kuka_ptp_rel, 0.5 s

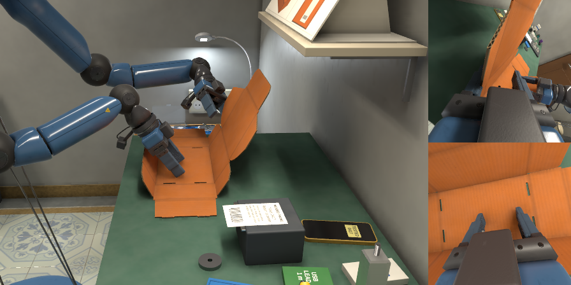R joints -33 8 100 -18 -78 32, 543 4 20, 58 1 -82, 1 -100 0, 70. L joints 14 33 60 67 -89 -52, 666 149 103, 25 -88 -40, -73 -44 52, 60. Torso joints 651. Base. Camera 562 -1061 542, 6 92 -40, 100 -7 1

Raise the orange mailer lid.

R: PTP_REL {A1 0.02, A2 0.06, A3 -0.10, A4 0.02, A5 0.02, A6 -0.01}
R: GRIP(70.0)
L: PTP_REL {A1 1.65, A2 -3.10, A3 6.66, A4 -5.20, A5 -18.13, A6 -42.35}
L: GRIP(60.0)
